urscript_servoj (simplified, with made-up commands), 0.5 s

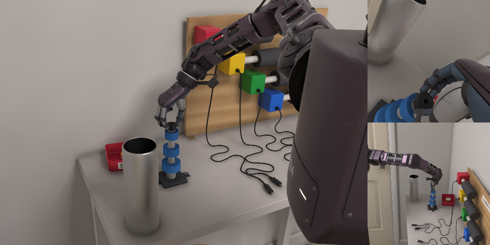R joints 42 102 -79 84 -28 40 96, 319 -521 187, 0 0 -100, 87 49 0, 21, tips 13 23 105, 21 56 105, 5 56 105, -8 36 47, -18 35 43. Torso joints 852. Base. Camera 255 379 642, 3 -89 -45, -100 -4 2
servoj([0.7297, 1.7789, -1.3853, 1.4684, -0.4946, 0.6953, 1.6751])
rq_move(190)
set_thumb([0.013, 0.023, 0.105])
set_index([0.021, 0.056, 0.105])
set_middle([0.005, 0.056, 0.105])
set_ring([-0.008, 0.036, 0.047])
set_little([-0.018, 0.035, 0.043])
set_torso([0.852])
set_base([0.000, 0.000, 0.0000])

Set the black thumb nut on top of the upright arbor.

servoj([0.1104, 1.9672, -1.0692, 1.8263, -0.5277, -0.0537, 2.4672])
rq_move(237)
set_thumb([0.015, 0.039, 0.100])
set_index([0.019, 0.047, 0.102])
set_middle([0.005, 0.049, 0.102])
set_ring([-0.008, 0.036, 0.046])
set_little([-0.018, 0.034, 0.043])
set_base([0.000, 0.000, -0.0001])
